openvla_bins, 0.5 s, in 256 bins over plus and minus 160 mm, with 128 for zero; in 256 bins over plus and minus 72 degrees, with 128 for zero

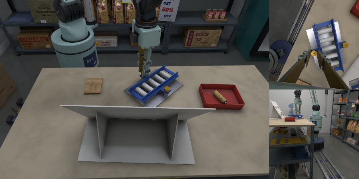R 45 -97 902, -1 70 71, 36 66 -65, 32. Base. Camera 1495, 1 -70 -71

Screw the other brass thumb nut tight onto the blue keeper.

128 128 128 129 73 72 47 128 128 128
